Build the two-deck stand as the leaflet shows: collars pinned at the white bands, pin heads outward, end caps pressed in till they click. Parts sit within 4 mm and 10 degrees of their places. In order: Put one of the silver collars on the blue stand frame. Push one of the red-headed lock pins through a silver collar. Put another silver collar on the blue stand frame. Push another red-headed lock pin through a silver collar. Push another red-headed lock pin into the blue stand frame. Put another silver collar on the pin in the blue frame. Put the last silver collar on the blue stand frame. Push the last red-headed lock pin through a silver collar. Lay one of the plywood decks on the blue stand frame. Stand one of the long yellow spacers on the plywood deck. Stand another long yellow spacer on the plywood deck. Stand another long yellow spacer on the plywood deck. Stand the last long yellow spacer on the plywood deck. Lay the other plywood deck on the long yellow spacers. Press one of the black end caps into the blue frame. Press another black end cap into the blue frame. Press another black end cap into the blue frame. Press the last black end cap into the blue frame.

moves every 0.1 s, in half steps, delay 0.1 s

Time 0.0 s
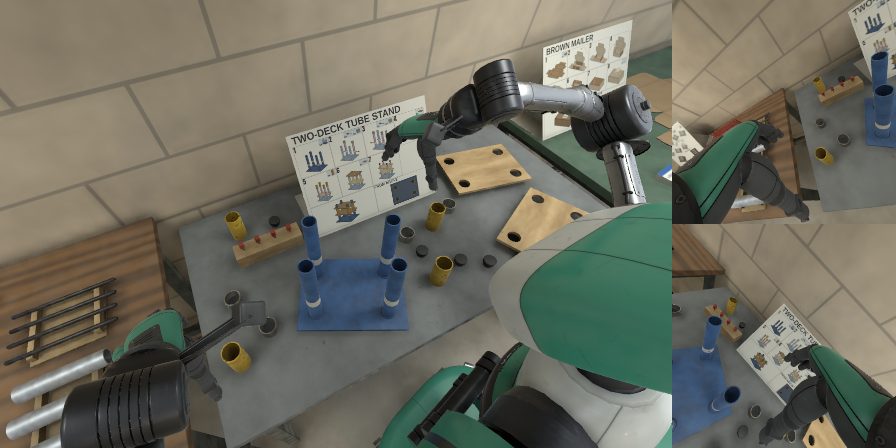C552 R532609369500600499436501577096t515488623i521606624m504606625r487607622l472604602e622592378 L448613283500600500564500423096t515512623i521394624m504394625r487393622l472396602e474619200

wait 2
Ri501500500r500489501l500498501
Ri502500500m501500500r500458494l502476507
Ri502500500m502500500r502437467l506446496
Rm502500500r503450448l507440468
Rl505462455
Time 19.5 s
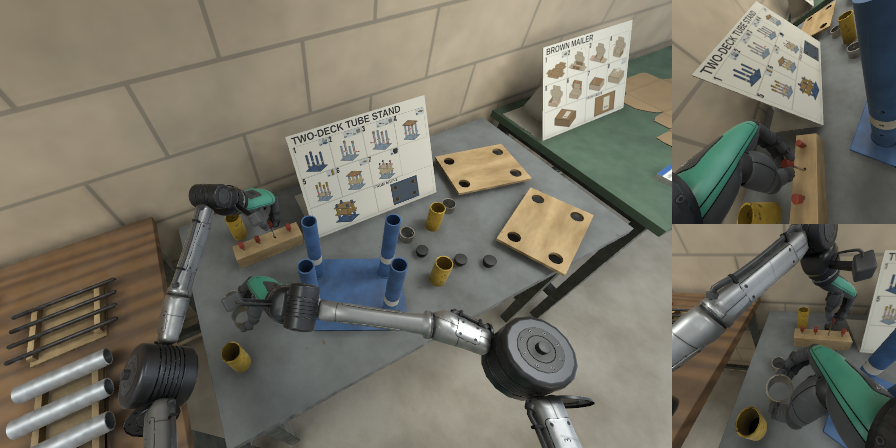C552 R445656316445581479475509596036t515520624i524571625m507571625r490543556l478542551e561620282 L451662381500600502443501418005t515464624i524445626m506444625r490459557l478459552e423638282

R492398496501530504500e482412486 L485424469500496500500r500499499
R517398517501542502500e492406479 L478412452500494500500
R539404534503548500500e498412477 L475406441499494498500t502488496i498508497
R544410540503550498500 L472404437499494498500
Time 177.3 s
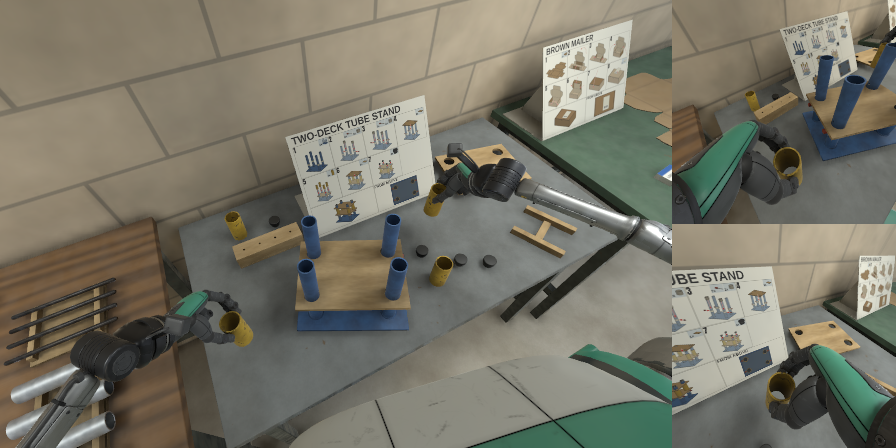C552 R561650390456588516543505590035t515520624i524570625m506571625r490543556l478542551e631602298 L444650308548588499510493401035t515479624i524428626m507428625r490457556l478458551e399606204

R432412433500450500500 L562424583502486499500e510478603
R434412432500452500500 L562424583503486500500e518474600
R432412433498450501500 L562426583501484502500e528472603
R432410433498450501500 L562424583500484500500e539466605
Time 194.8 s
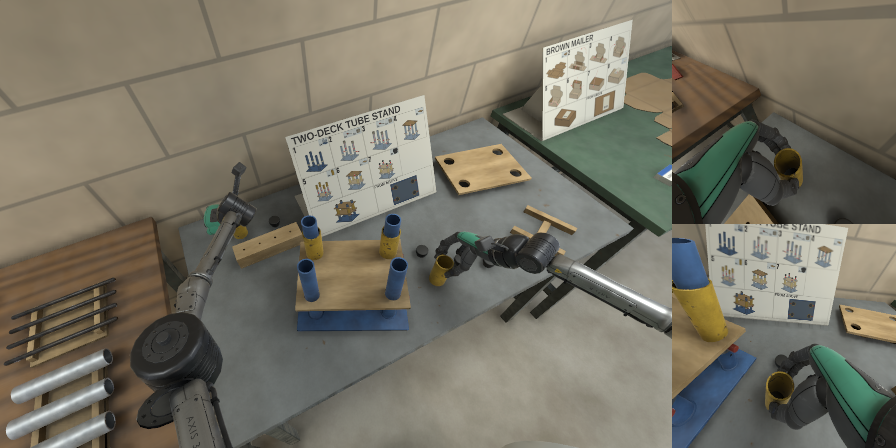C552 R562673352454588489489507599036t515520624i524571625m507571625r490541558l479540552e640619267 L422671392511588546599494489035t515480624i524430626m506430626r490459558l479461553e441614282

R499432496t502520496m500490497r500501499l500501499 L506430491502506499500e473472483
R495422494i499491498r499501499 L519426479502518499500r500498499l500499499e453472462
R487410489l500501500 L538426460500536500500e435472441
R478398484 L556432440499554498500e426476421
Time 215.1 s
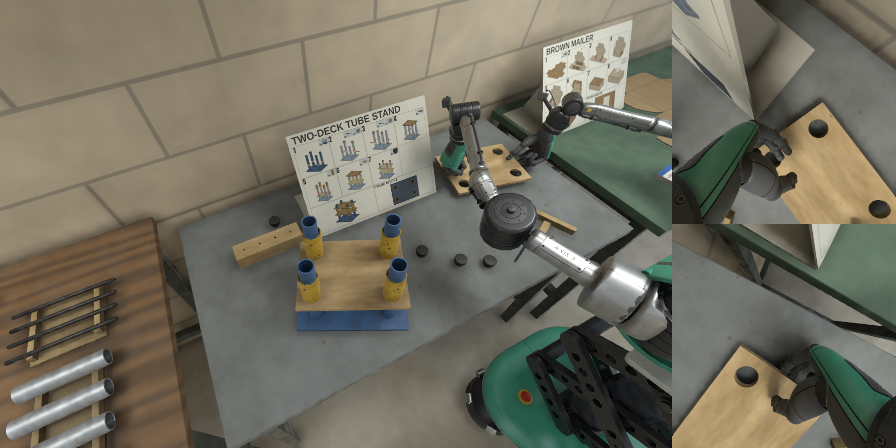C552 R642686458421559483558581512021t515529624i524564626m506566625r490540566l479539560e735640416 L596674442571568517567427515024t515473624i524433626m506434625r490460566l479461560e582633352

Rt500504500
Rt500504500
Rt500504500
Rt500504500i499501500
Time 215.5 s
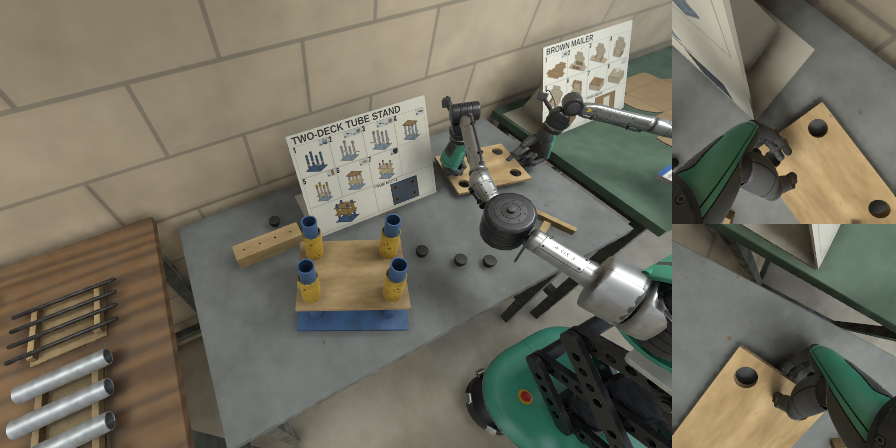C552 R642686458421559483557581512016t515534624i524564625m506566625r490540566l479539560e735640417 L596674442571568517567427515024t515473624i524433626m506434625r490460566l479461560e582633352

Rt500504500
Rt500504500
Rt500504500
Rt500502499i500499500m500499500
Rt500506497i500496499m500497499r500500498l500500498
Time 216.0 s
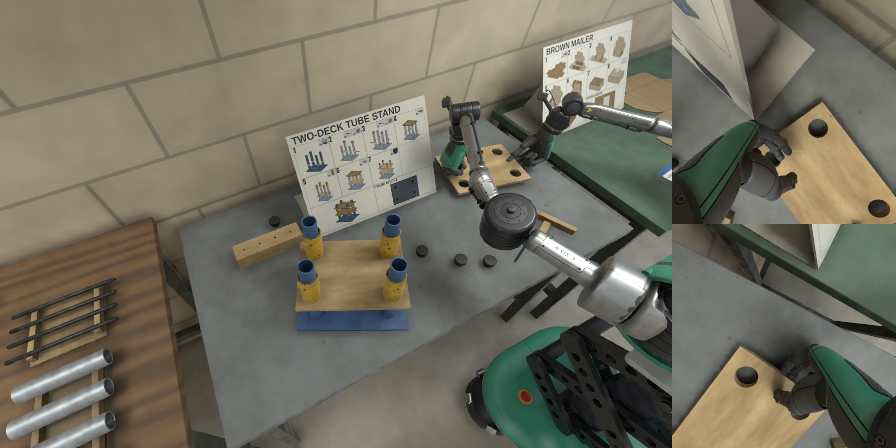C552 R642686458421559483557581512012t515539625i523566625m506565625r490540566l479539560e735640417 L596674442571568517567427515024t515473624i524433626m506434625r490460566l479461560e582633352

Rt501510496i500494499m500495498r500500497l501500497
Rr500500497
Rt501509497r500500497l501501497
Rr500500497
Rr500500497l500500498
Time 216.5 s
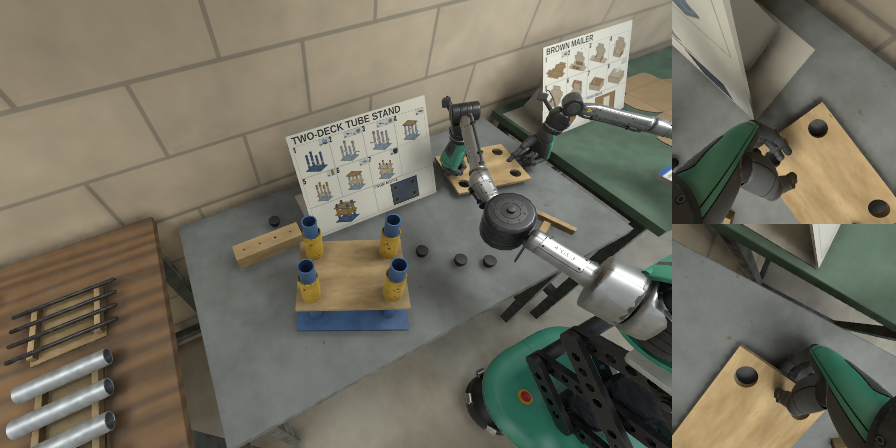C552 R642686458421559483557581512009t515540624i524564625m507564624r490540563l479539556e735640416 L596674442571568517567427515024t515473624i524433626m506434625r490460566l479461560e582633352

Rr500500497l500500498
R503500500
R521500505r500501497l500501498
R541500510
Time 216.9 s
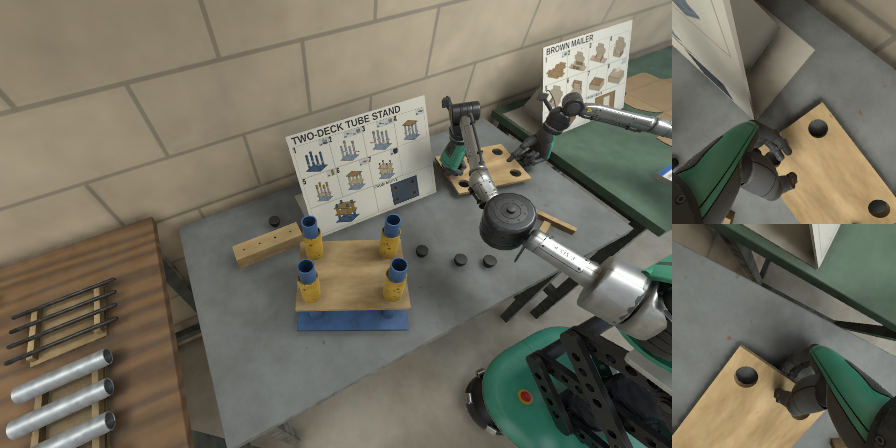C552 R642686458421558483557581512009t515540624i524564625m507564624r490540559l479540554e735640416 L596674442571568517567427515024t515473624i524433626m506434625r490460566l479461560e582633352

R550500511
R545500512r500501499l500501499
R527500507
Re506492501
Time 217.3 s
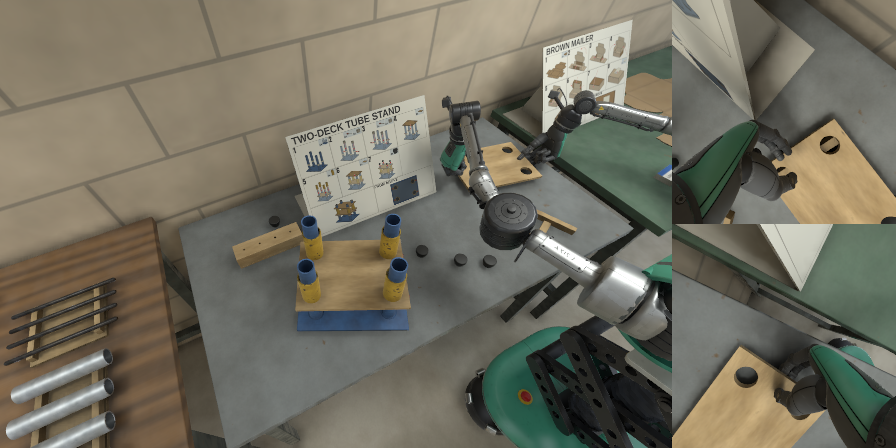C552 R652686460421558483557581512009t515540624i524564625m507564624r490541557l478541552e743640416 L596673442571568517567427515024t515473624i524433626m506434625r490460566l479461560e582633352

Rr499501499
hold
hold
hold
L498516501499500498500
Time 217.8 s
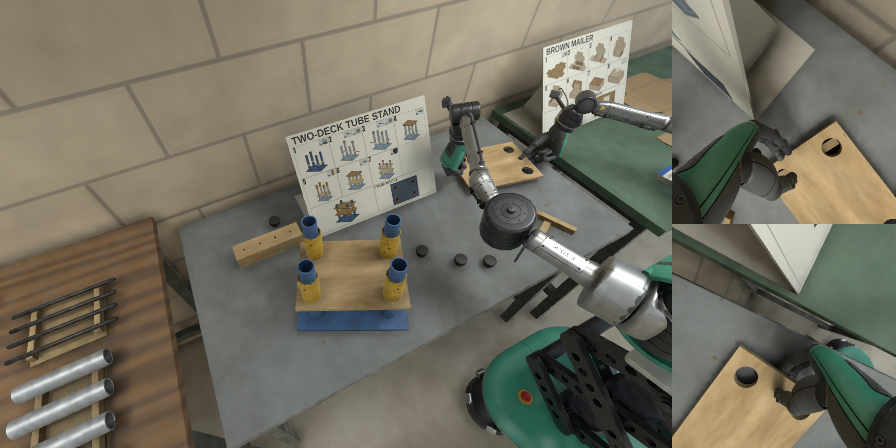C552 R652686460421558483557581512009t515540624i524564625m507564624r490542556l478542551e744639416 L596674442571568517567427515024t515473624i524433626m506434625r490460566l479461560e582633352

L497534502
L498542501
L500538500
L506528501
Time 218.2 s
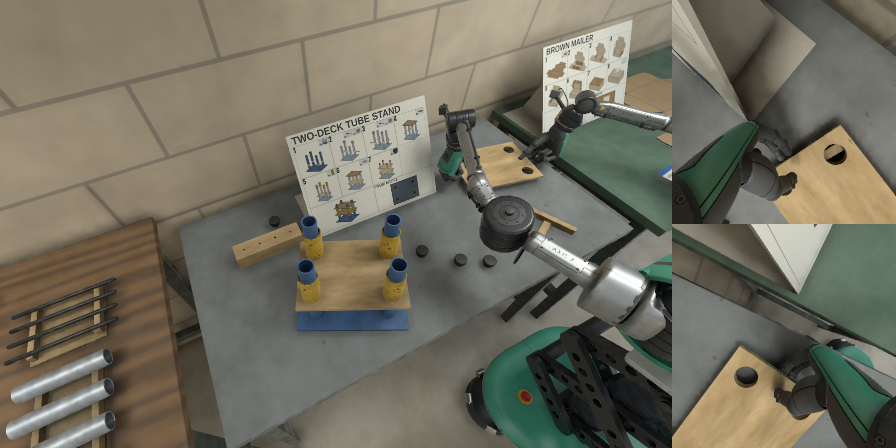C552 R652686460421558483557581512009t515540624i524564625m507564624r490542556l478542551e744639416 L595679442572568517566427515024t515473624i524433626m506434625r490460566l479461560e583636353

L512520503
L515510504
L518502504500500500500e502494503
L518500504
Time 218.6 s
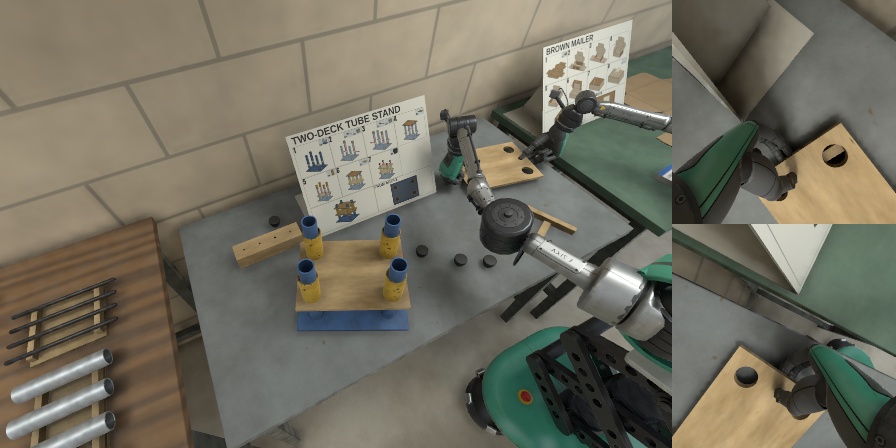C552 R652686460421558483557581512009t515540624i524564625m507564624r490542556l478542551e744639416 L598684443572568517566426515024t515473624i524433626m506434625r490460566l479461560e584638353

L518498504
hold
hold
Rt502508497i499495498r500501499l500500499 L500500500
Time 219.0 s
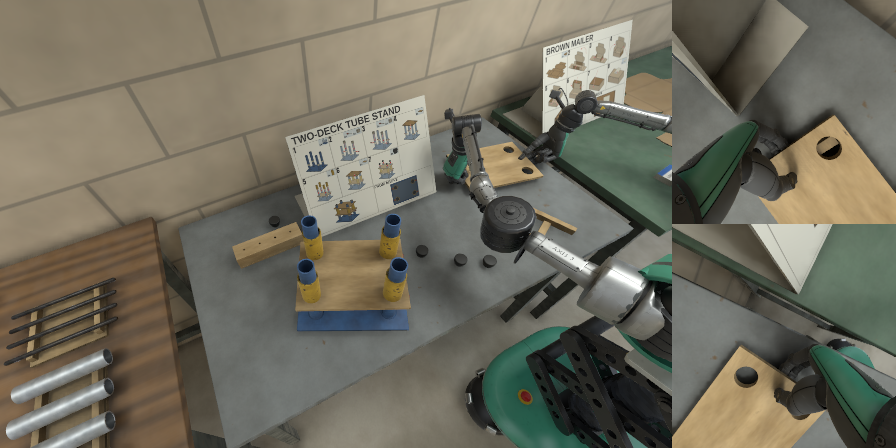C552 R652686460421558483557581512009t515540624i524564625m507564624r490542556l478542551e744639416 L601684444572568517566426515024t515473624i524433626m506434625r490460566l479461560e584637354

hold
Lt500497500i500504500m500502501
Lt500495500i500506500m500504501
Lt500495500i500503500m500505500
Lt500496500i500500499m500506500
Lt500496500m500506499
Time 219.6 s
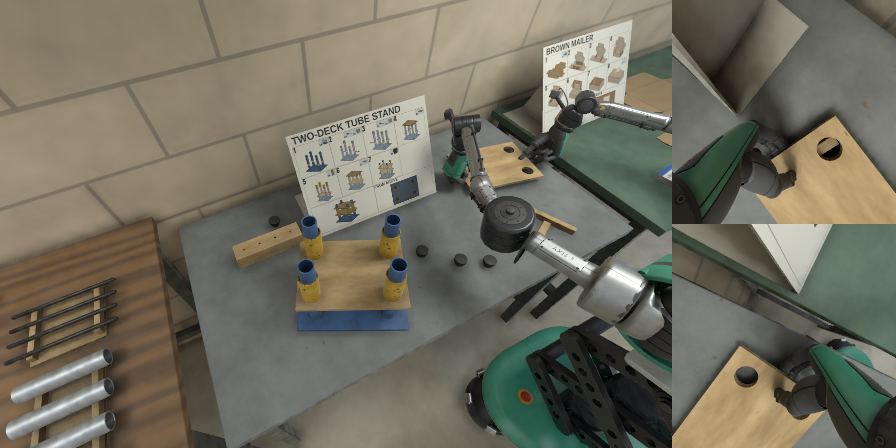C552 R652686460421558483557581512009t516540623i524564625m507564624r490543555l478542550e744639416 L601684444572568517566426515017t515469624i524435626m506437626r490460566l479461560e584637354

Lt500496500m500500499
Lt500499500i500501500m500502499
Lt500496498i499504499m499505498r500500499l500500499
Lt500492497i499506499m499508497r500500497l501500497
Lt501490497i499506499m499508497
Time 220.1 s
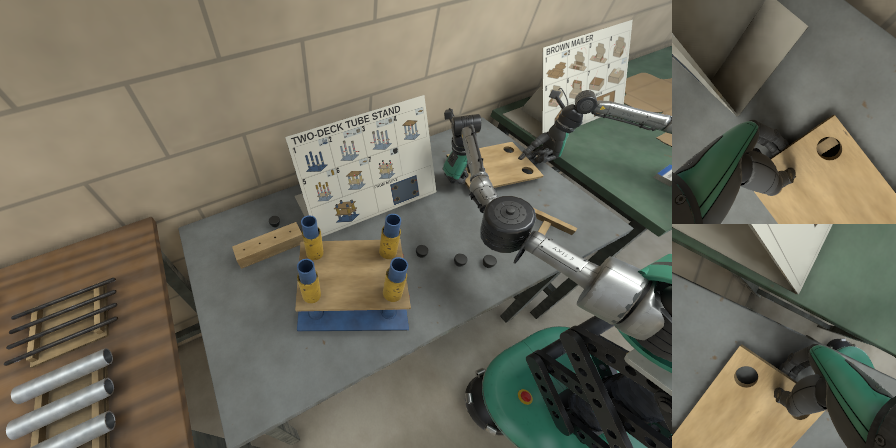C552 R652686460421558483557581512009t516540624i524564625m507564624r490543555l478542550e744639416 L601684444572568517566426515013t515466624i524436625m506439626r490460566l478461559e585637354

Lm500507497r500500497l501499497
Lt501491497i500504499r500500497l501500497
Lr500500497l501500498
Lr500500497l500500498
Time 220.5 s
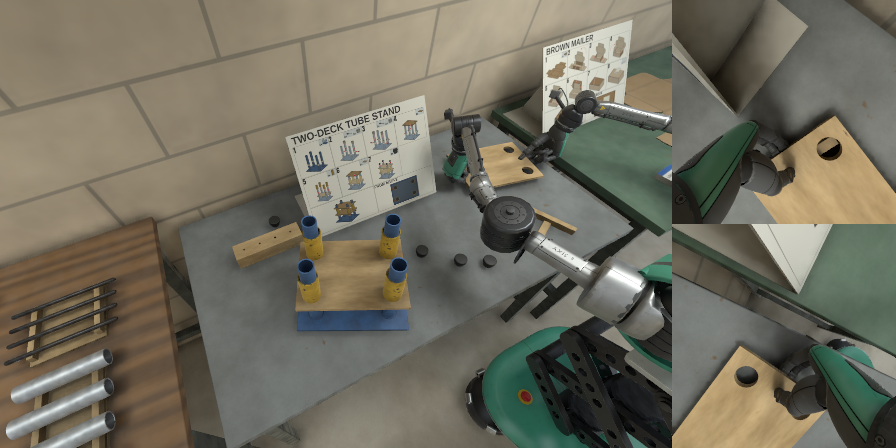C552 R652686460421558483557581512009t516540623i524564625m507564624r490543555l478542550e744639416 L601684444572568517566426515011t515465624i524437625m506440626r490460562l479460556e584637354

hold
R500496500 L502494499r500499497l500500498
R500474500 L500474500
R498448497 L499450498l500499498
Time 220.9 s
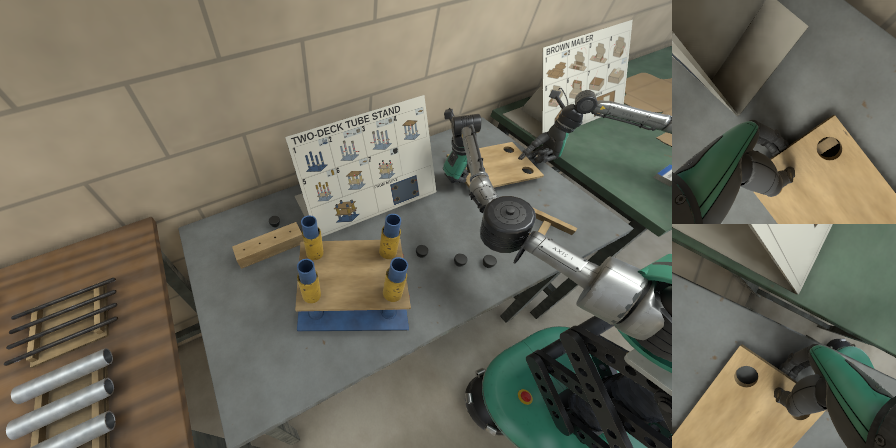C552 R652686460421559483557581512009t516540623i524564625m507564624r490543555l478542550e744639416 L601684444572567517566426515011t515465624i524437625m507440625r490460559l479460554e584637354

R496424484502502499500 L495426489500502500500
R491412467502504499500 L488410477500506500500r499499499
R483408448500506500500 L478406462500508500500
R475412431499510498500 L469412451500510500500r500499499l500499499
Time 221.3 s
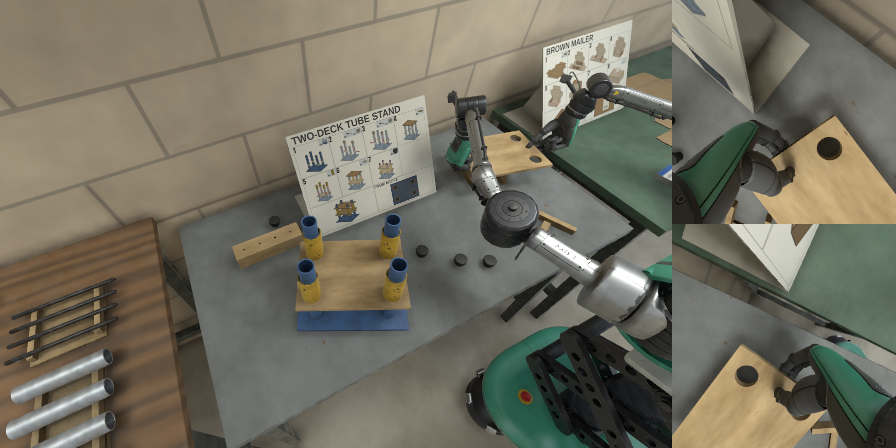C552 R650669456420559485557581511009t516540623i524565625m507564624r490543555l478542550e744634416 L599667441572567515566426513011t515465623i524437625m507440625r490459557l479460552e583631352

R471414422499512498500 L464414447500512500500e469464468
R472414419500512500500 L466414446498512501500e475460469
R473414421500510500500 L467414445498512501500r499498499e480462472
R473414421500510500500 L469412446500514500500e483458470
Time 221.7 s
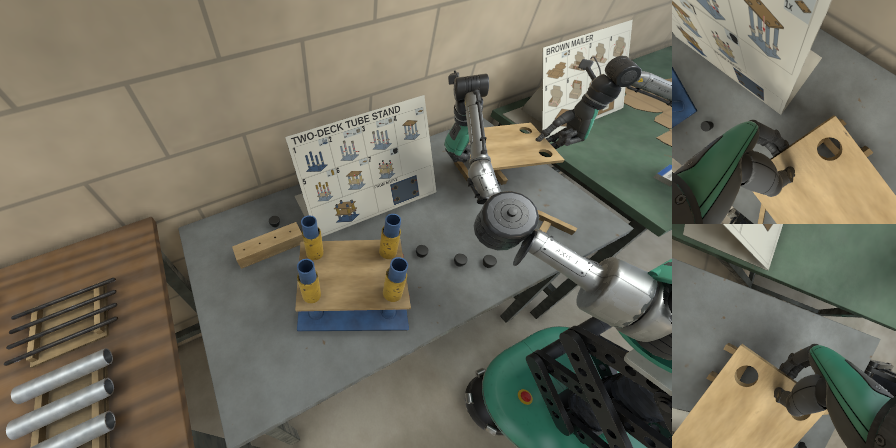C552 R644650440419559492558581506009t516540623i524565625m507564624r490543555l478542550e743627416 L591649429573568509567427508011t515465623i524437625m507440625r490458556l478459551e576624346

R472414419500510500500 L466412446500512500500e487444468
R471416422499510498500 L466414446500512500500e491438467
R473418425500510497500t500507498e472472495 L467414447500512500500e498434467
R474426430500510500500e460448489 L471422452500510500500e503438470
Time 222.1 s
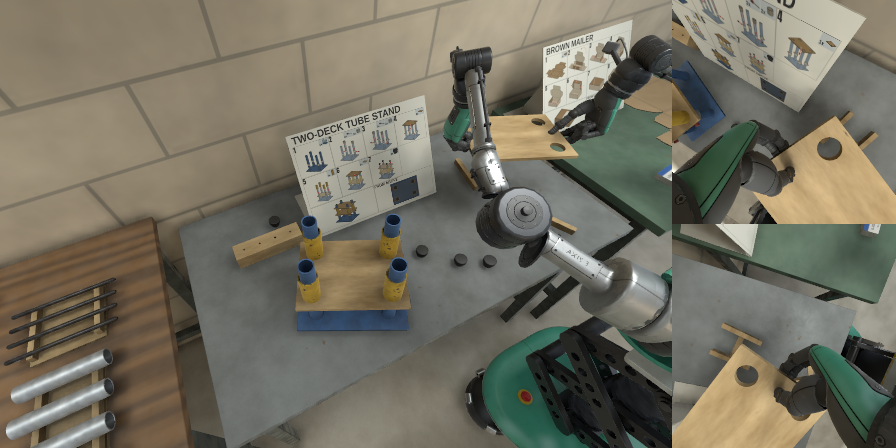C552 R637631423419559498559581501009t516540623i524565625m507564624r490543555l478542550e736618416 L584630417574568502568426502010t515464623i524437625m507440625r489457556l478459551e573613338

R479440444500508500500 L478438462500508500500e505454477
R486456461499506498500 L483456473498506501500e509464486
R493478480 L491476487498504501500
hold
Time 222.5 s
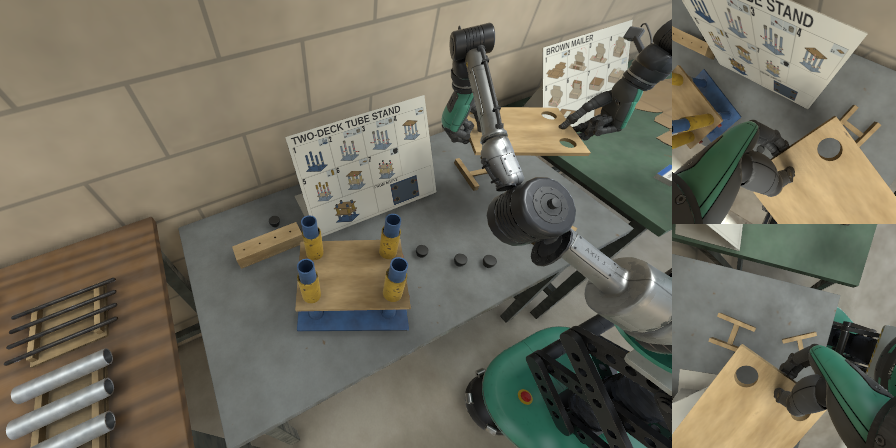C552 R632620413419559503559581497010t516540624i524565625m507564624r490543555l478542550e728609414 L579618409574567498567426498010t515464623i524438625m507440625r489457556l478459551e573602333

hold
hold
R502498499 L499498498 B500503500
R502498499502500499500 B499509500
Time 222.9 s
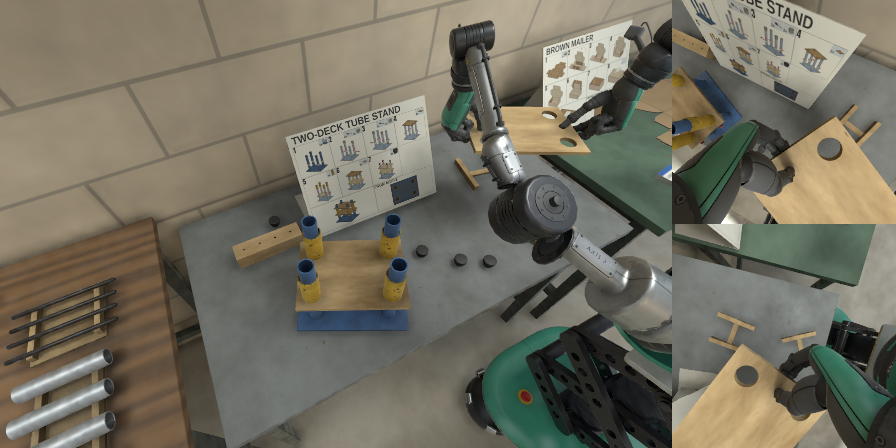C552 R632620413419559502559581497010t516540624i524565625m507564624r490543555l478542550e728608414 L579618410574567498567426498010t515464623i524438625m507440625r489457556l478459551e574601333

B497516500
B496523501
B495529501
B494535500
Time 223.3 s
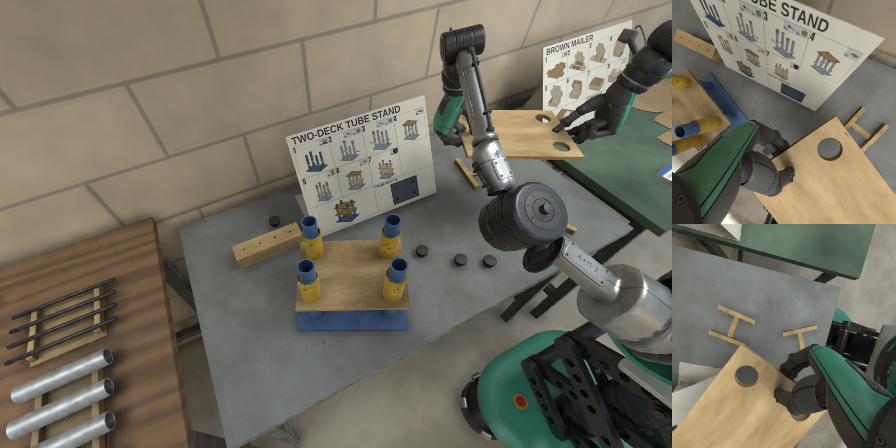C552 R625620408419559502558581498010t516540624i524565625m507564624r490543555l478542550e722608410 L572618405574567498567426498010t515464623i524438625m507440625r489457556l478459551e568601329

B494540500
B493545500
B492550501
B491553501
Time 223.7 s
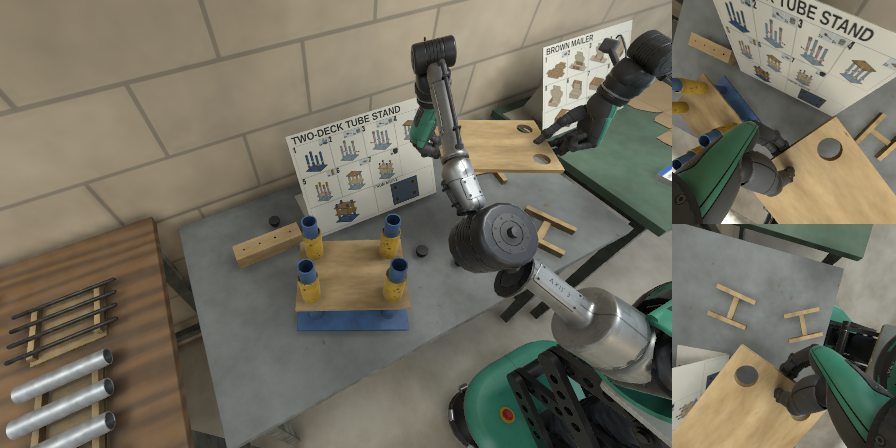C552 R610620398419559502559581498010t516540624i524565625m507564624r490543555l478542550e708608400 L557618395574567498567426498010t515464623i524438625m507440625r489457556l478459551e554601319

B491556501
B491559500
B491560500
B490560501
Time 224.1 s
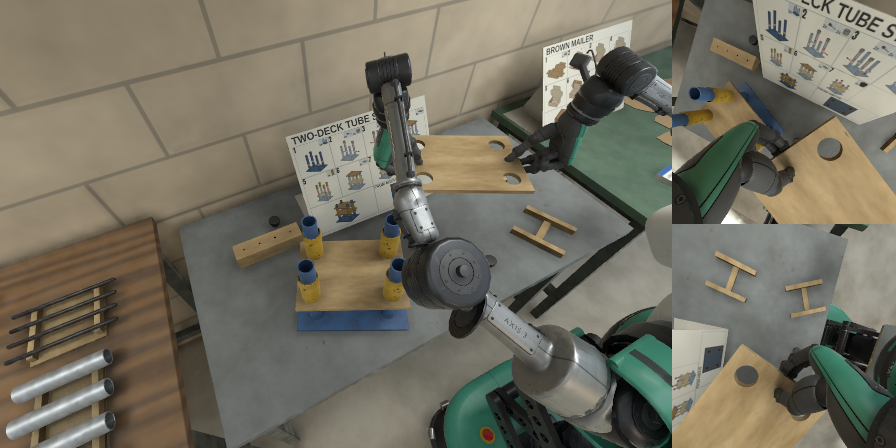C552 R589620383419559502559581498010t516540624i524565625m507564624r490543555l478542550e687608387 L536618380574567498567426498010t515464623i524438625m507440625r489457556l478459551e533601305

B490561501
B490560500
B491558501
B491556501
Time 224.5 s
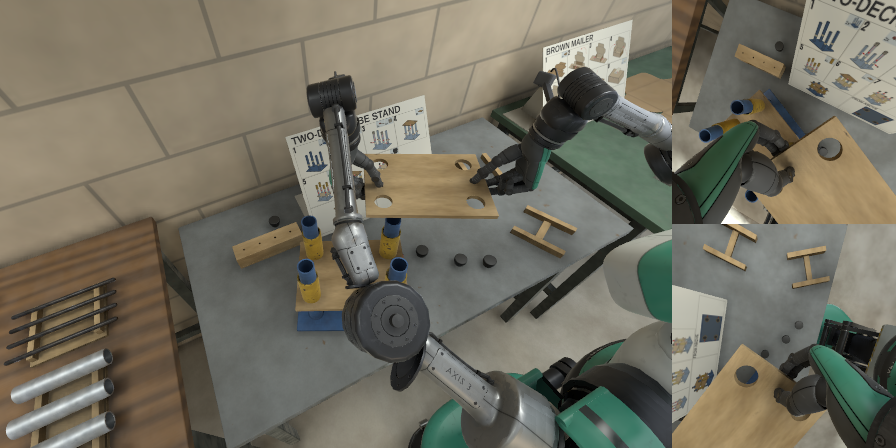C552 R566620368419559502559581498010t516540624i524565625m507564624r490543555l478542550e665608372 L513618364574567498567426498010t515464623i524438625m507440625r489457556l478459551e511601290

B492553500
B492549500
B493545501
B493540501
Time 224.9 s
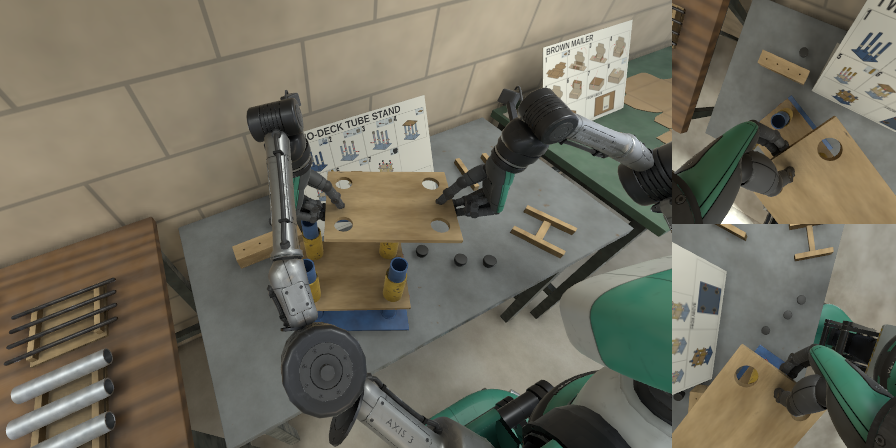C552 R547620355419559502559581498010t516540624i524565625m507564624r490543555l478542550e645608358 L494618352574567498567426499010t515464623i524438625m507440625r489457556l478459551e492601277

B494535500
B496529500
Lt501493498 B497522500
B497515501
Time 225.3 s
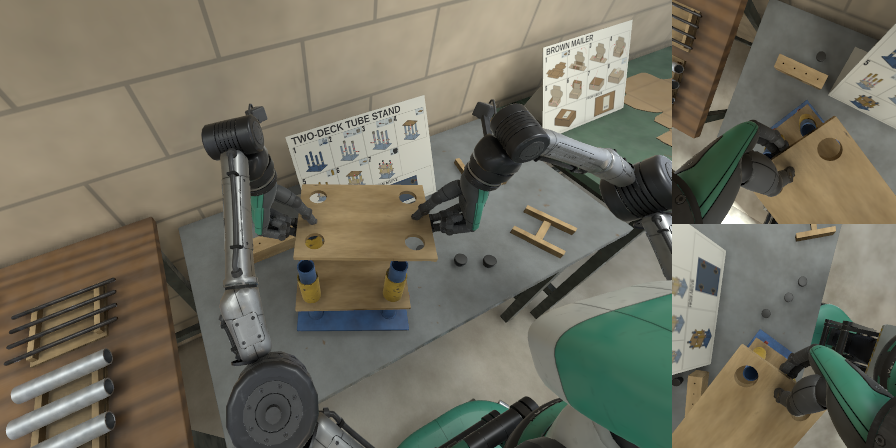C552 R535619346419559502559581498010t516540624i524565625m507564624r490543555l478542550e632608350 L482618343574567499567426499010t515464623i524438625m507440625r489457556l478459551e479601268

B498509500
hold
hold
hold
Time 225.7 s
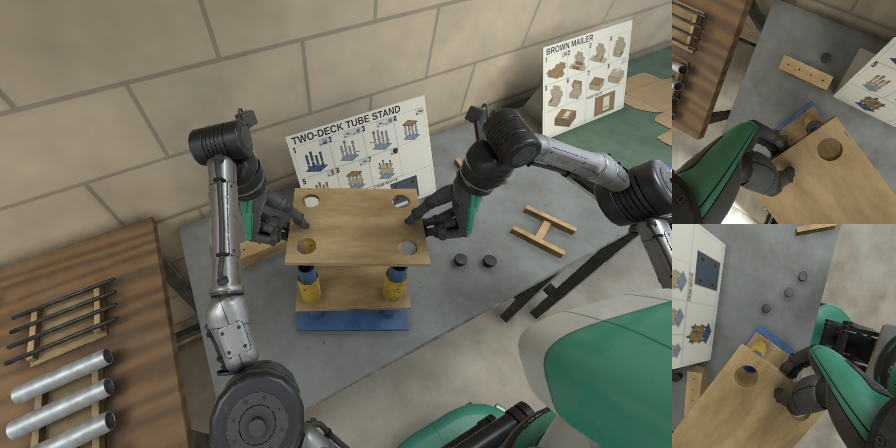C552 R532620345419559502559581498010t516540624i524565625m507564624r490543555l478542550e628608347 L479618341574567499567426499010t515464623i524438625m507440625r489457556l478459551e475601265

hold
hold
hold
hold
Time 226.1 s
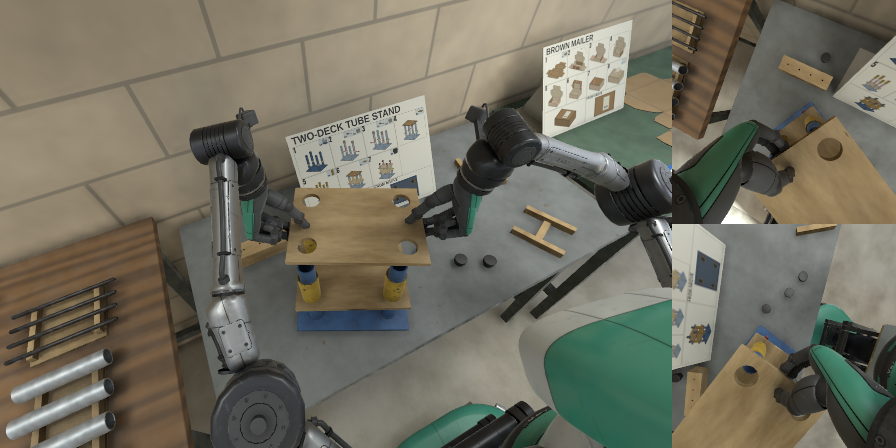C552 R533620345419559502559581498010t516540624i524565625m507564624r490543555l478542550e628608347 L479618341574567498567426499010t515464623i524438625m507440625r489457556l478459551e475601265

R493506497502498496500 L492514496502498496500
R485514496504498492500 L486530491503498493500
R486524498 L486536491504498495500
R496532498 L495534496
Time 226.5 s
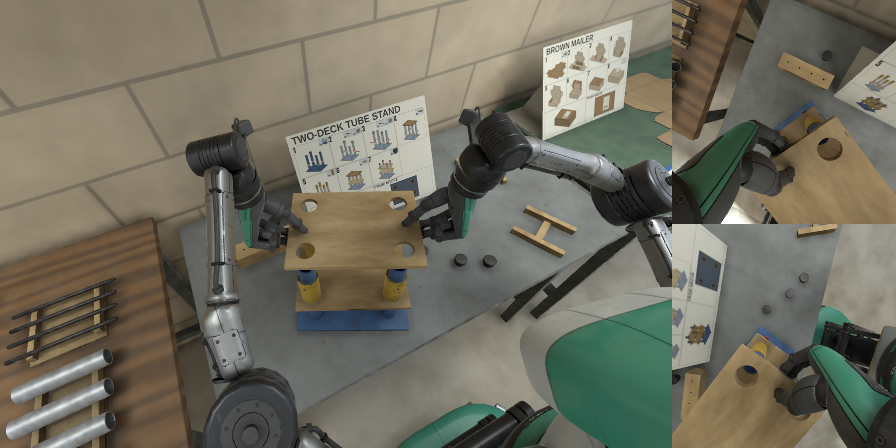C552 R531622345421561502561579500009t516540624i524565625m507564624r490543555l478542550e626608347 L478622340576565500565424498010t515464623i524438625m507440625r489457556l478459551e473604263

R503534500 L502532499
R503528500 L503528500
R502516499 L500516500
L499504498
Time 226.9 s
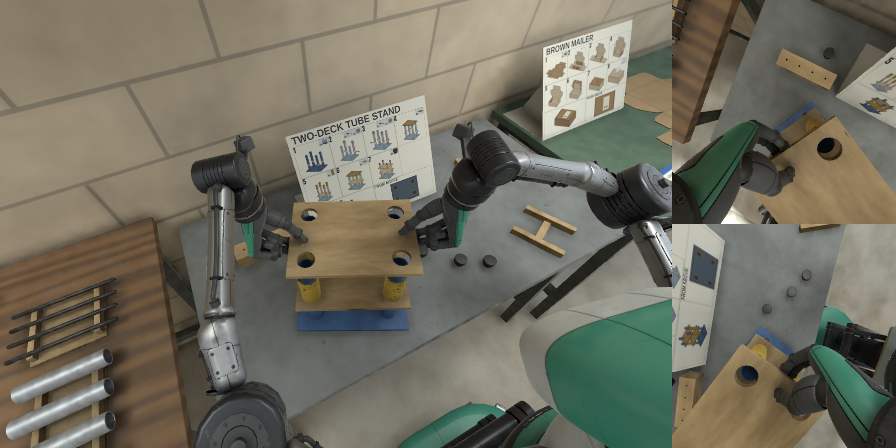C552 R531629345421561502561579500009t516540624i524565625m507564624r490543555l478542550e627611348 L478629341576564501564424498010t515464623i524438625m507440625r489457556l478459551e470608260

hold
hold
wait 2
L499498498
hold
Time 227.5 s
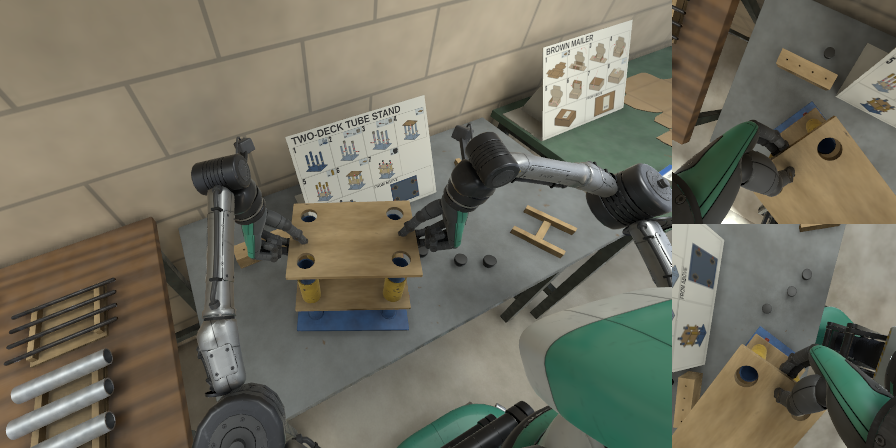C552 R530629345421561502561579500009t516540624i524565625m507564624r490543555l478542550e627611348 L477629340576564501564424498010t515464623i524438625m507440625r489457556l478459551e469608260

hold
L499498498
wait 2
R500502497 L499500498500500503500
R500506497 L498502497
R500504497 L498502497498500501500
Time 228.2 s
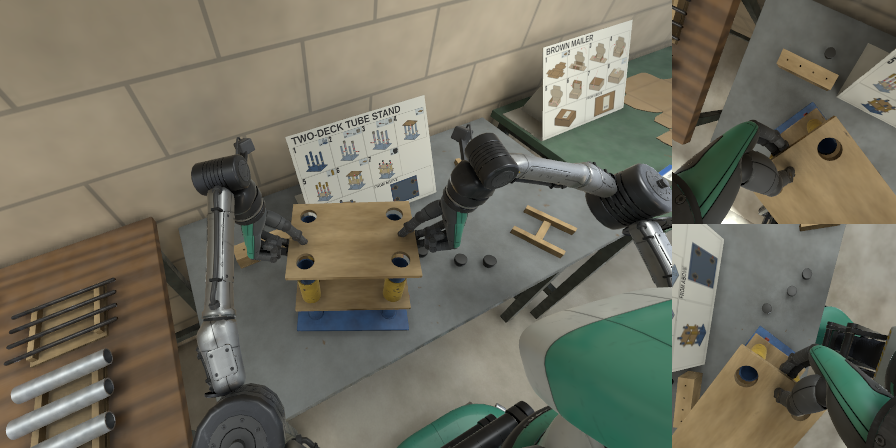C552 R530629345421561502561579500009t516540624i524565625m507564624r490543555l478542550e627611348 L477630340576565501565424498010t515464623i524438625m507440625r489457556l478459551e469608260

R502500499500500500500
hold
hold
R503502500 L500502500
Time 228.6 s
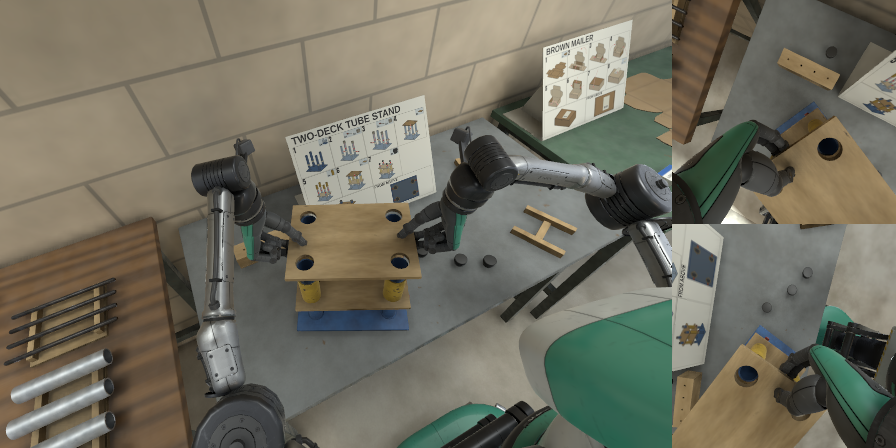C552 R530630344421561502561579500009t516540624i524565625m507564624r490543555l478542550e627612348 L477630340576565500565424499010t515464623i524438625m507440625r489457556l478459551e469608260

R503508500 L500506500
R502510499 L500508500
R502508499 L500508500
R502508499 L499508498
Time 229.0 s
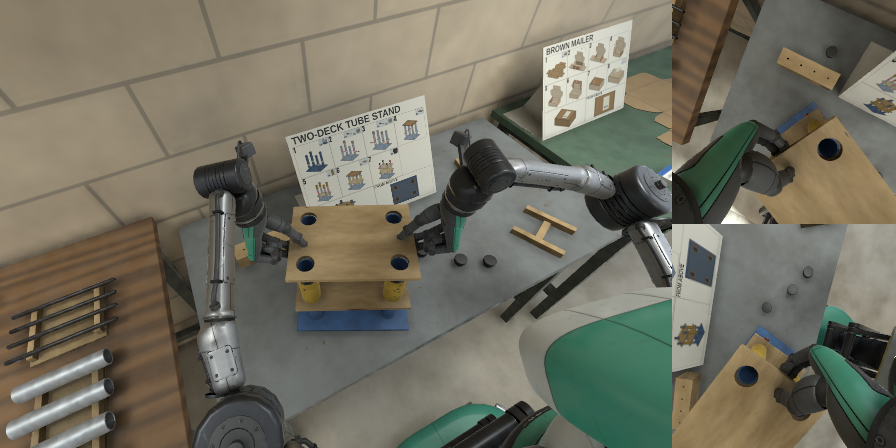C552 R530632344421561502561579500009t516540624i524565625m507564624r490543555l478542550e627613348 L477632340576565500565424499010t515464623i524438625m507440625r489457556l478459551e469609259

R502508499 L499508498
hold
hold
hold
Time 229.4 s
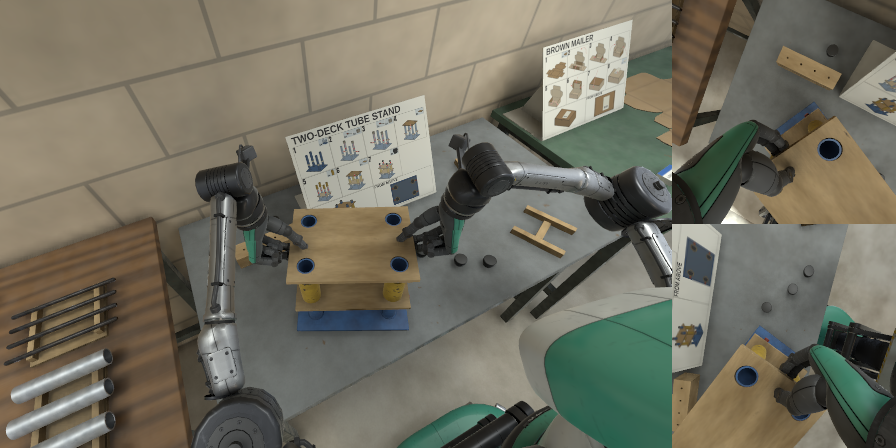C552 R530633344421561502561579500009t516540624i524565625m507564624r490543555l478542550e628614348 L477634340576565500565424499010t515464623i524438625m507440625r489457556l478459551e468610259

R503512498 L500510497500500503500
R503524498 L499522496
R502524499 L499524496
R502520499 L499520498
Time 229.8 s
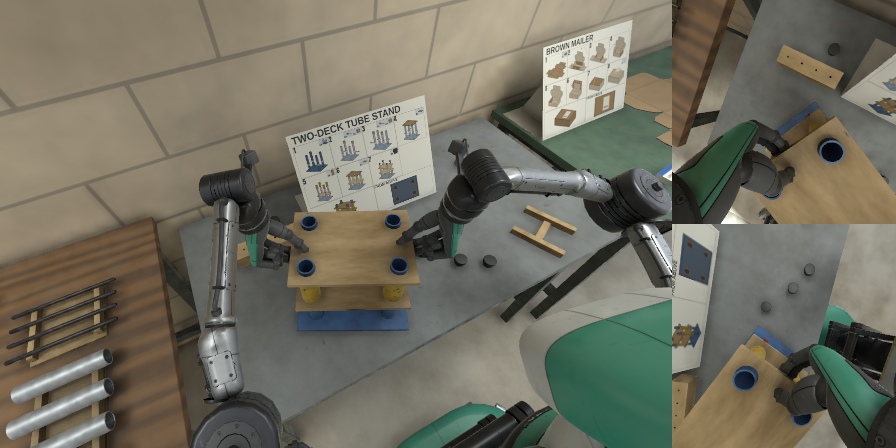C552 R530637344421561502561579500010t516540624i524565625m507564624r490543555l478542550e628615349 L477637340576566500566424499010t515465623i524438625m507440625r489457556l478459551e468611258

R502518499 L500518500e498500497
R502516499 L500514500t500494498i499504499
R502508499 L499506498
L499502498
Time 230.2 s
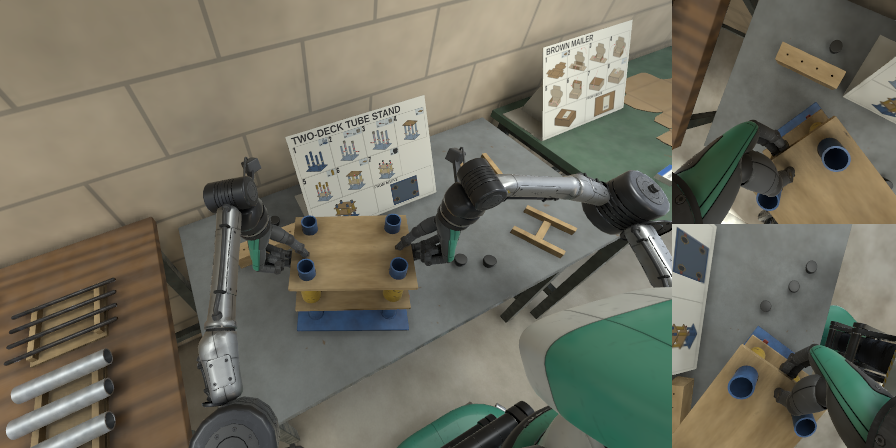C552 R530641344421561502561579500010t516540624i524565625m507564624r490543555l478542550e629617349 L477641340576565500565424499010t515465623i524438625m507440625r489457556l478459551e467612257

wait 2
R502500499500498500500t501505499i499496499 Lt500495499i500502499m500505498
Rt500502500i500499500m500499500 Lt500498500i500501500m500502500
R503498500500500500500t500499500i500501500m500501500 Lt500501500i500499500m500499500
Rt500499500i500501500m500501500 L502498499t500501500i500499500m500499500
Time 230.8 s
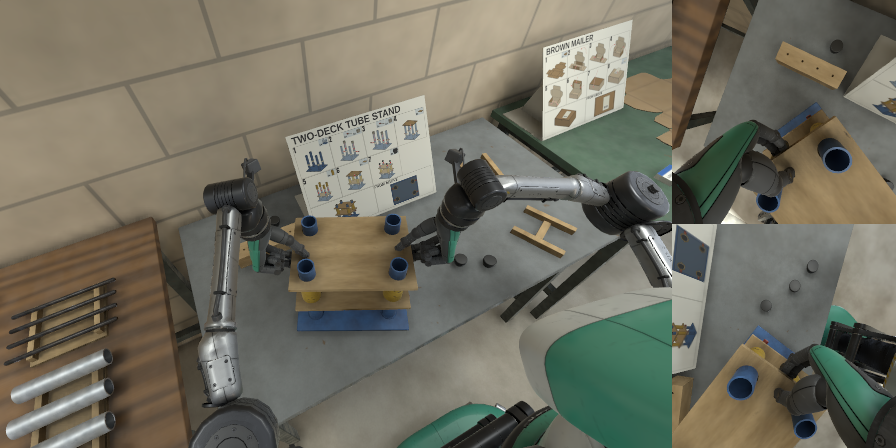C552 R530641344420560501560580500010t516540624i523565625m507565625r490543555l478542550e629617349 L477641340576566500565424499011t515465624i524438625m507440626r489457556l478459551e467612257

Rt500498500i500501500m500502500 Lt500502500i500498500m500498499
Rt500497500i500502500m500502500 Lt500503500i500498500m500498499
Rt500495500i500504500m500504500 Lt500504500i500496500m500496499
hold
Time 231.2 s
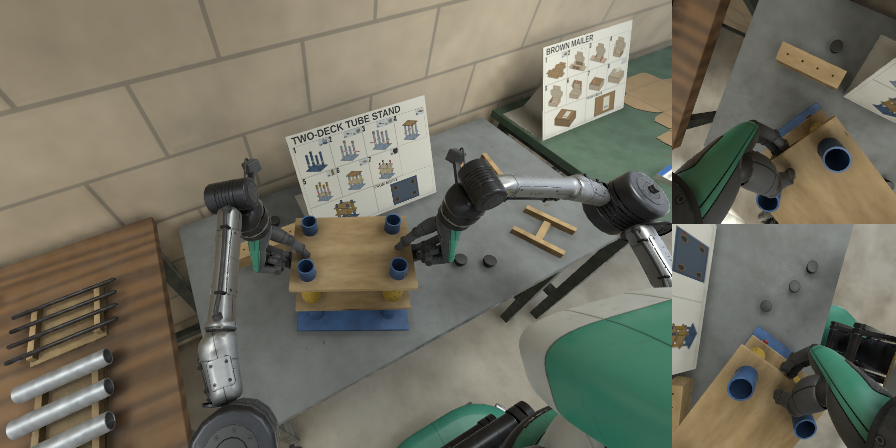C552 R530641344420560502561580500015t515538624i524568625m507567625r490543555l478542550e630617349 L477641340575566500566425499016t515467624i524435625m507437626r489457556l478459551e467612257

Rt500495500i500502500m500501500r500499502l500499501
Rt500493500i500499500m500498500r500498504l500499503 Lt500502500i500501500m500498500r500501502l500501501
Ri500498500m500497500r500498507l501498506 Lt500502500r500502504l500501504
Rt500495500i500497500r500500505l501500504 Lt500503500r501503505l500501503
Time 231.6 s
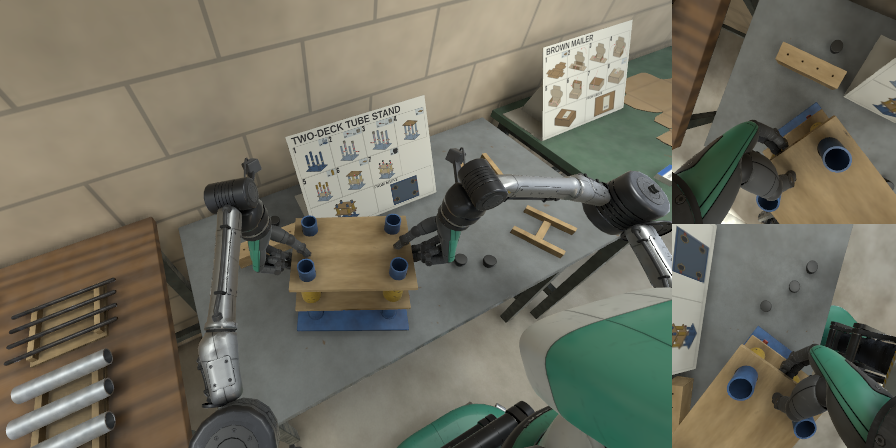C552 R530641344420561502561580500023t515532624i524571625m507570625r490542557l478541551e629617349 L477641340575566500566425499022t515470624i524432625m507434625r489457556l478459551e467612257

Rr500500503l501500502 Lr500501506l501501505
Rr500500502l500500502 Li500499500r500500504l501500503
Ri500499500r500500502 Lr500499503l500499503
R503500498r500500502 L497500500r500500502l500500502
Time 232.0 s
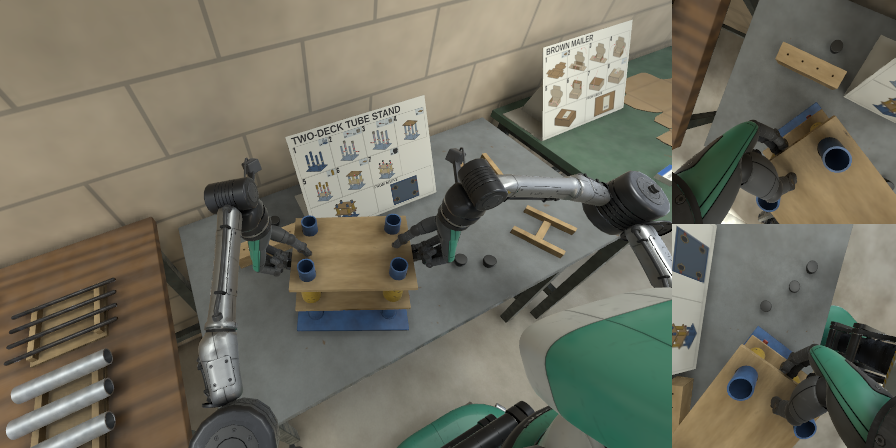C552 R530641344420561502561580500026t515526624i524568625m507567625r490541563l478540556e629617349 L477641340575566500566425499025t515473624i524433625m507433625r490459563l478460556e467612257

R522500499l501500501 L482500498r500500502
R540496501r500499501l501500501 L464498498
R544482500r500499501 L459488498r500501501l501501501
R540466501l500500501 L462474498
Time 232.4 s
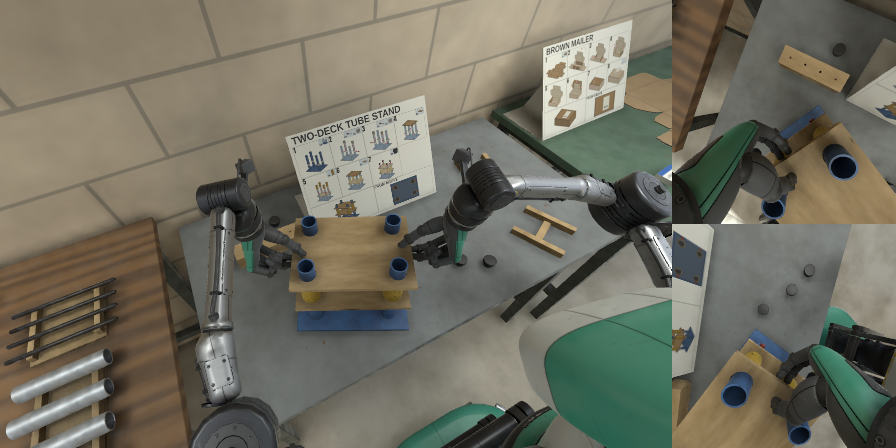C552 R535641344420561502561580500026t515526624i524567625m507567625r490541565l479540558e634618349 L473641340575566500566425499025t515473624i524433625m507433625r490459565l478460558e467612258

R534442503503494498500r500500501 L470446499
R531430505506486495500t500497500i500503500m500504500l500499501 L481424504502504503500t500504500i500496500m499496500
R534460513516468491500t500491500i500509500m500509500 L495420521511518512500t500510500i500491500m499490500
R539500524528450487500t500487500i500513500m500513500 L508430539519532523500t500514500i500487500m500486500
